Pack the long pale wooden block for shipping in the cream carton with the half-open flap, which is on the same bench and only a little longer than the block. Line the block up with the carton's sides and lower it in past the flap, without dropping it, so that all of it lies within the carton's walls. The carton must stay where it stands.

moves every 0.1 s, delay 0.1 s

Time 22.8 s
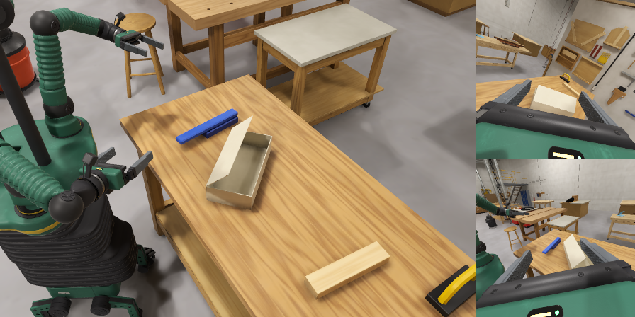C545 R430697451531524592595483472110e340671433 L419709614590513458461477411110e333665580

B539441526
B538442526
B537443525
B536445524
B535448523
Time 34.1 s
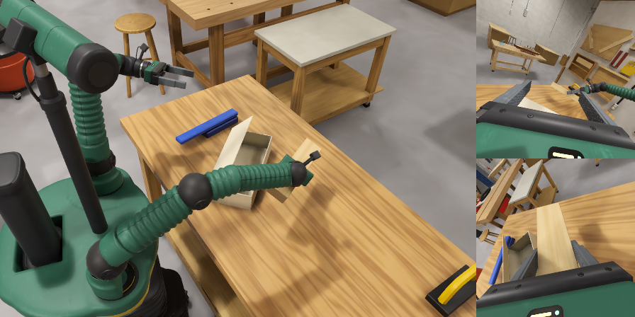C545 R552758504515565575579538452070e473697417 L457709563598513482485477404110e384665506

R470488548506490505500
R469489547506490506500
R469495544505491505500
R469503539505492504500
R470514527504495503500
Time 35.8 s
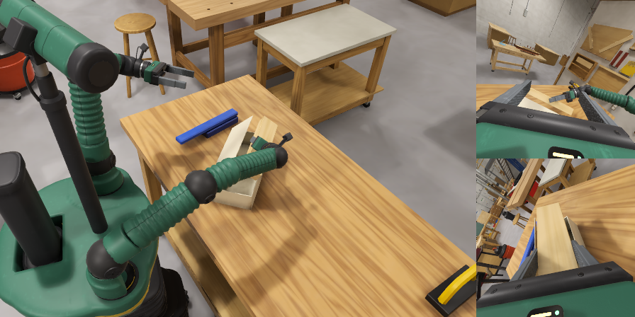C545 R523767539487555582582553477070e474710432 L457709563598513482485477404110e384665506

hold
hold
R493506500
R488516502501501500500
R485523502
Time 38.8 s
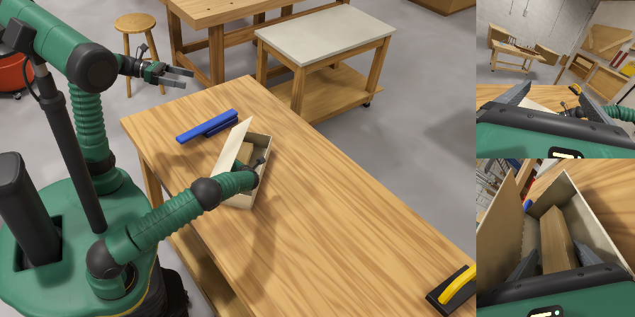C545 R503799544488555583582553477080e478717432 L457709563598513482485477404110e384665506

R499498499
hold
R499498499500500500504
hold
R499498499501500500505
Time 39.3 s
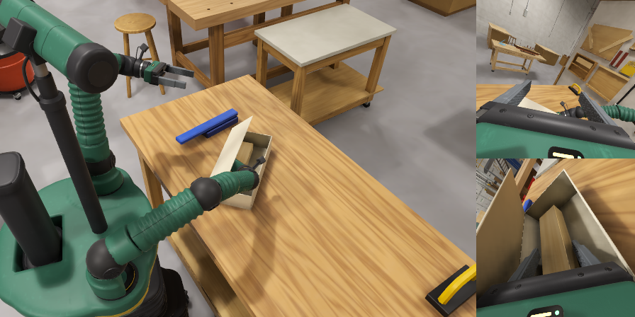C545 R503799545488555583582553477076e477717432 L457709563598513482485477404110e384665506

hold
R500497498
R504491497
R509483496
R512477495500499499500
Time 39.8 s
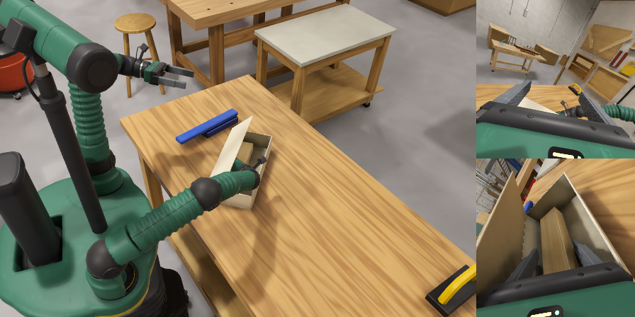C545 R504797544488554583581553477079e478717432 L457709563598513482485477404110e384665506

R515474494
R519467493
R522461492
R524457491
R524456491500500500504
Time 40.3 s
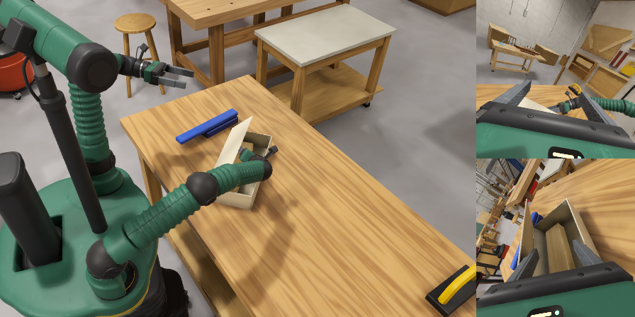C545 R514781541488554583582553478079e475711432 L457709563598513482485477404110e384665506

R523456489
R521456485500500500515
R519455480
R516455476500500500511
R514456474
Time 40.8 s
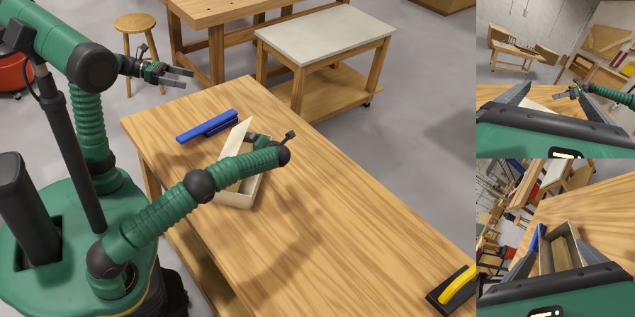C545 R526758534488555583582553477101e474706430 L457709563598513482485477404110e384665506

R512460474500500500505
R509468478
R505478485
R502488493
R500496497
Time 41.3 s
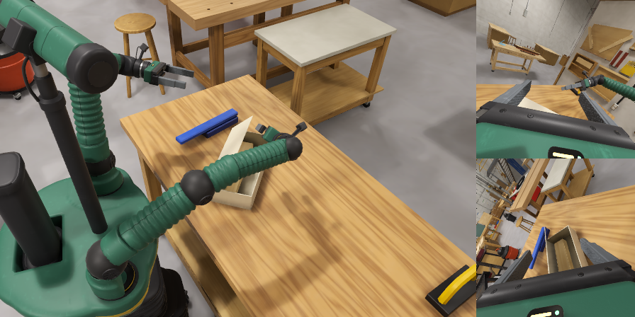C545 R531742524488555583582552477110e474701424 L457709563598513482485477404110e384665506

hold
hold
hold
hold
hold
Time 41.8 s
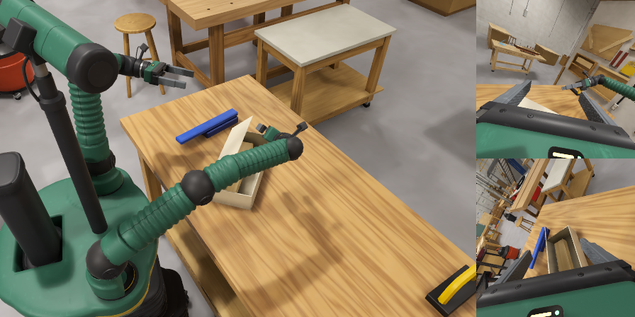C545 R531742524488555583582553477110e474702424 L457709563598513482485477404110e384665506

hold
hold
hold
hold
hold
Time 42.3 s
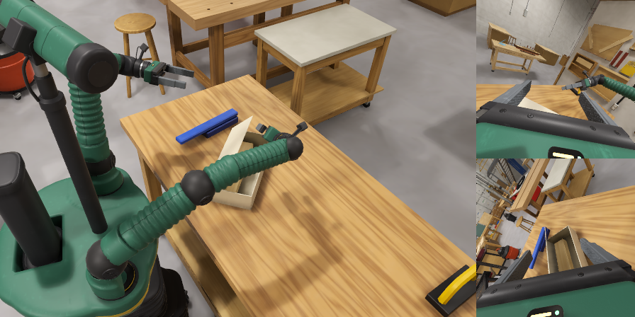C545 R531742524488555583582553477110e474702424 L457709563598513482485477404110e384665506

done
